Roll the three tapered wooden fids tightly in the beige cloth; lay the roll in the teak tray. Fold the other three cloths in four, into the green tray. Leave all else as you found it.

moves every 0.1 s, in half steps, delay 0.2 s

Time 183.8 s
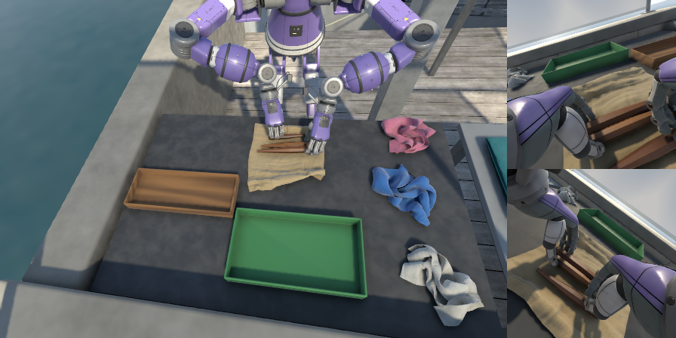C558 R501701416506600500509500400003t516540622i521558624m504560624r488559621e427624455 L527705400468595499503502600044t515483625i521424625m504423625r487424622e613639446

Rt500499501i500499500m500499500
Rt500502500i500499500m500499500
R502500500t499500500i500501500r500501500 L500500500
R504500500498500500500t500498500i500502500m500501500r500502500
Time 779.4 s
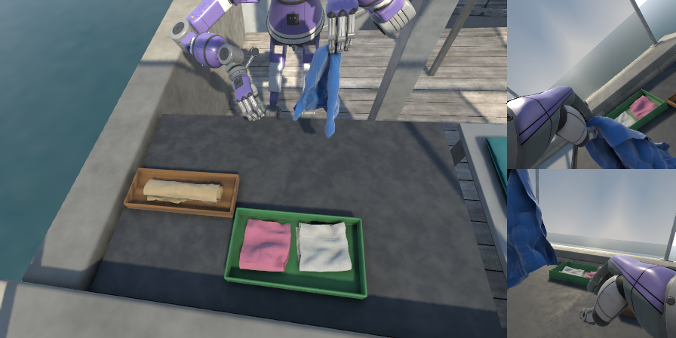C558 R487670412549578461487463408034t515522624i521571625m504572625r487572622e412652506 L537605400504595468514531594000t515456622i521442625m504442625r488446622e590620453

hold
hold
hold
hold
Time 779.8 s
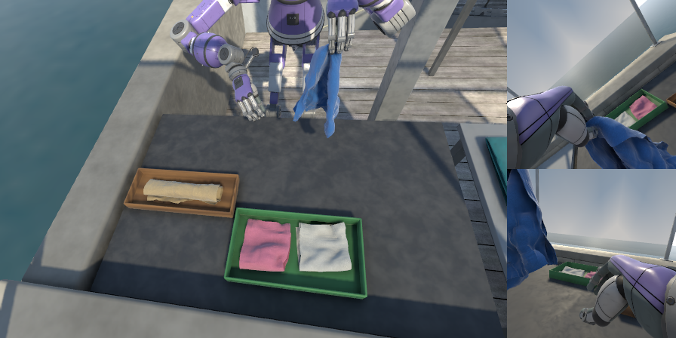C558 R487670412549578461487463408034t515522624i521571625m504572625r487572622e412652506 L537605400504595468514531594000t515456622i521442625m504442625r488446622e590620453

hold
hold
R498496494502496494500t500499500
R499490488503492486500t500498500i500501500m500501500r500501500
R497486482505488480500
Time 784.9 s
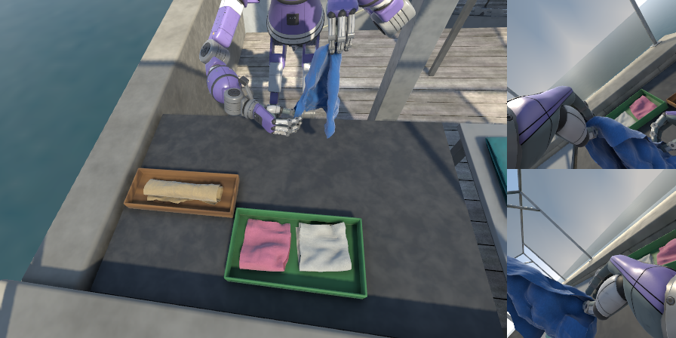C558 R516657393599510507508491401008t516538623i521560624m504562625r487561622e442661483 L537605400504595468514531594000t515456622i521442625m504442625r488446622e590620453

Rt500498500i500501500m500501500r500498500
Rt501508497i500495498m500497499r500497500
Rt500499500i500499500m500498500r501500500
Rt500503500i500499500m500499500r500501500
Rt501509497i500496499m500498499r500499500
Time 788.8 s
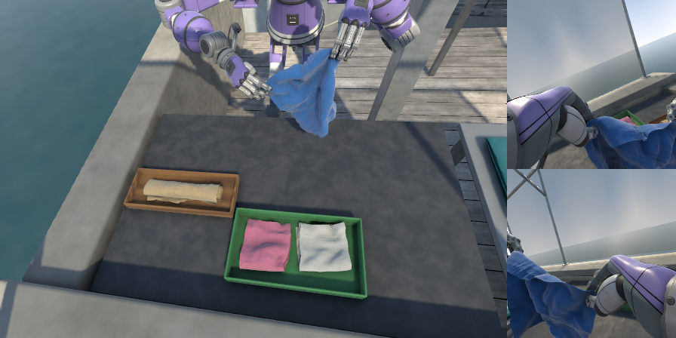C558 R492638407577559476495468405000t515545621i522556624m504556624r487553622e410622499 L540614405467587464514542590000t515455622i521442625m504441625r488446622e603640461

R474464526492514522500 L497518512499506512500
R474462528493514520500 L495518512499506512500
R474462528493514520500 L493518512499506512500
R474460530491514519500r500499500e490474523 L491518513499506512500
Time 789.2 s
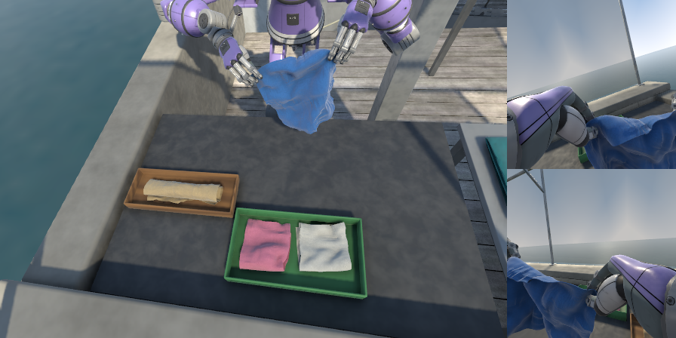C558 R487632412566567466491462408000t515546621i522556624m504556624r487553622e406620505 L539617408458584464514545588000t515455622i521442625m504441625r488446622e607646464

R478464529493514520500 L493518514499506510500
R482472523495512516500 L493516510499504508500
R489480513497508510500 L496508506500502506500
R494490506
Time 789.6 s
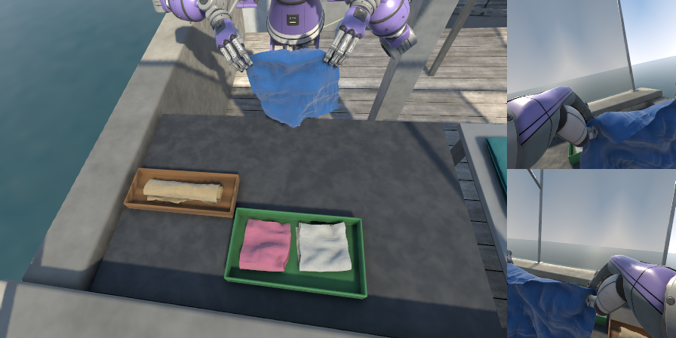C558 R480623419550574454487454412000t515546621i522556625m504556624r487553622e404615510 L537621411449579466514546588000t515455622i521442625m504441625r488446622e608652468

R498496502500500502500
L500500500
hold
hold
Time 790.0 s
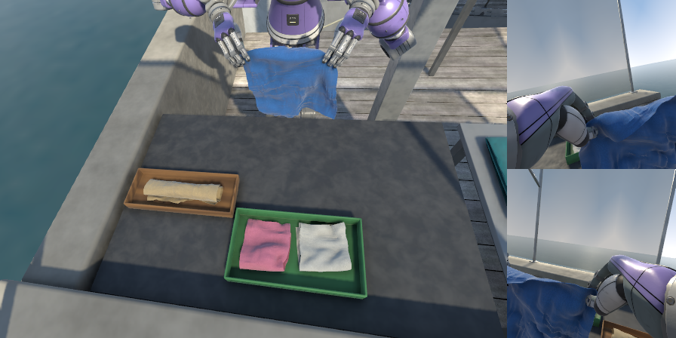C558 R479621420546575453487453413000t515546621i522556625m504556624r487553622e403614512 L537621411448578466513547587000t515455622i521442625m504441625r488446622e609654469

hold
R500502500
hold
hold
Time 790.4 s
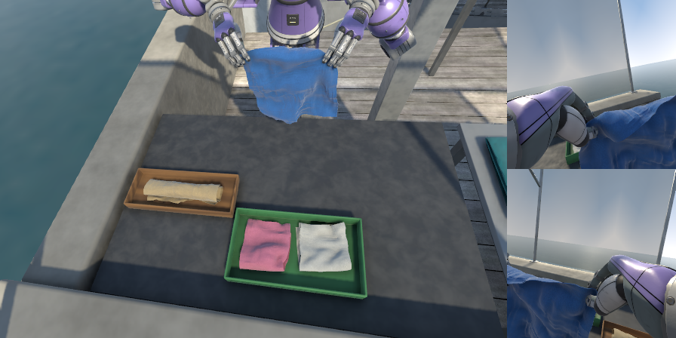C558 R479621420547575453487453413000t515546621i522556625m504556624r487553622e403614512 L537621411448578466513547587000t515455622i521442625m504441625r488446622e609654469

hold
hold
hold
hold
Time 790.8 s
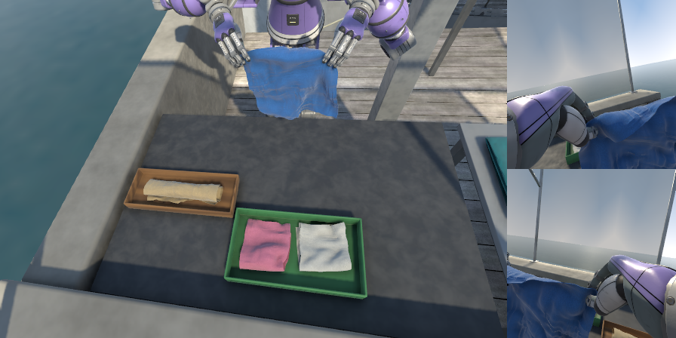C558 R479621420547575453487453413000t515546621i522556625m504556624r487553622e403614512 L537621411448578466513547587000t515455622i521442625m504441625r488446622e609654469

hold
hold
hold
hold
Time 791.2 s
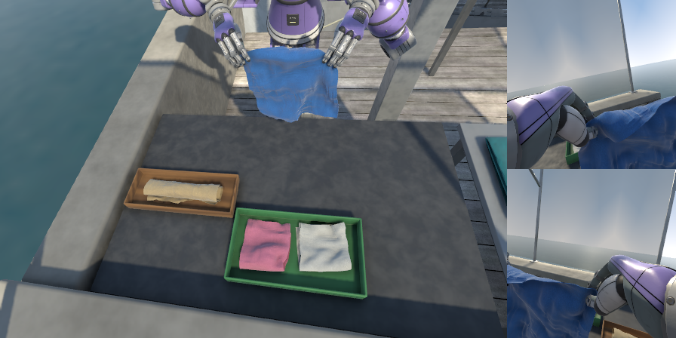C558 R479621420547575453487453413000t515546621i522556625m504556624r487553622e403614512 L537621411448578466513547587000t515455622i521442625m504441625r488446622e609654469

hold
hold
hold
hold
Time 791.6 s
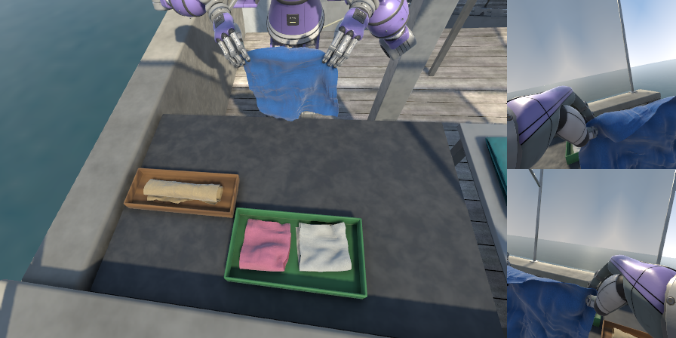C558 R479621420547575453487453413000t515546621i522556625m504556624r487553622e403614512 L537621411448578466513547587000t515455622i521442625m504441625r488446622e609654469

hold
hold
hold
hold
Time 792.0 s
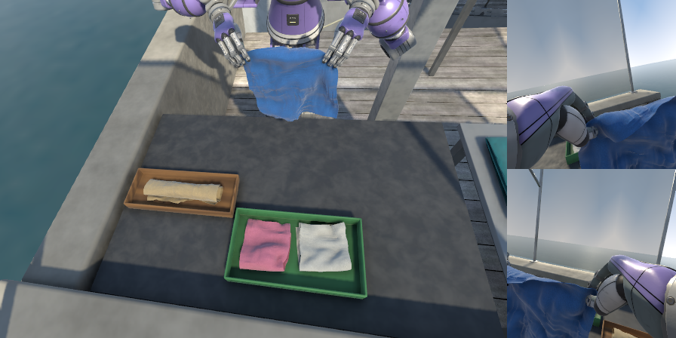C558 R479621420547575453487453413000t515546621i522556625m504556624r487553622e403614512 L537621411448578466513547587000t515455622i521442625m504441625r488446622e609654469

hold
hold
hold
hold
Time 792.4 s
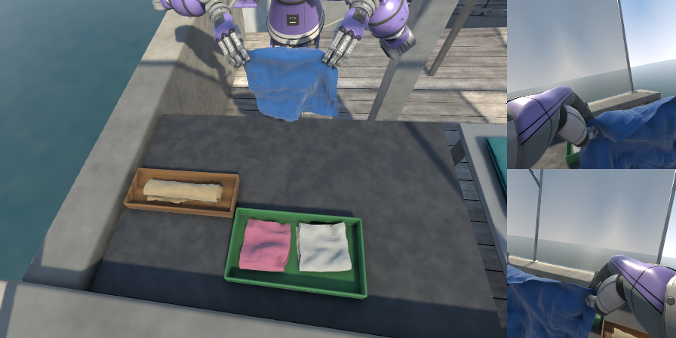C558 R479621420547575453487453413000t515546621i522556625m504556624r487553622e403614512 L537621411448578466513547587000t515455622i521442625m504441625r488446622e609654469

hold
hold
hold
hold
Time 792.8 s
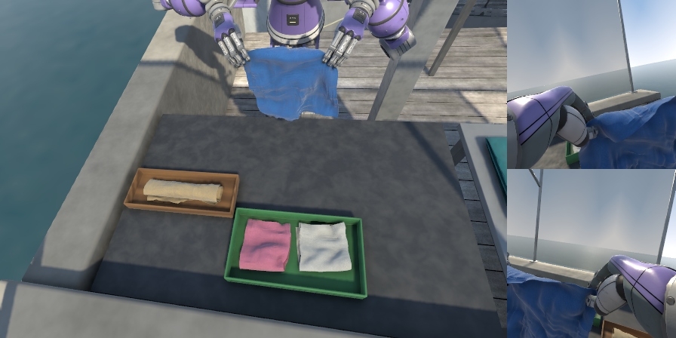C558 R479621420547575453487453413000t515546621i522556625m504556624r487553622e403614512 L537621411448578466513547587000t515455622i521442625m504441625r488446622e609654469

hold
hold
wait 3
B498498500
B492493501
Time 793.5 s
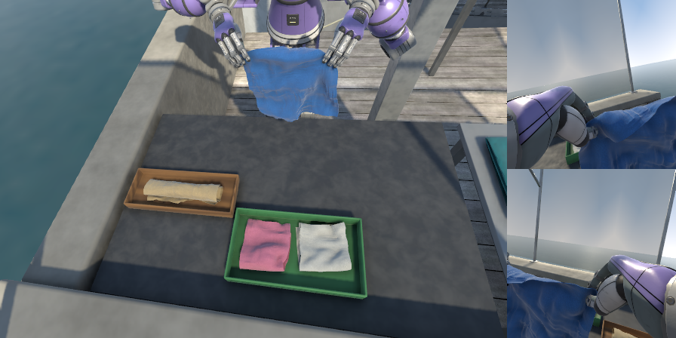C558 R479621420547575453487453413000t515546621i522556625m504556624r487553622e403614512 L537621411448578466513547587000t515455622i521442625m504441625r488446622e609654469

R500500502 B482484501
B473476501
B468472502
B466470502
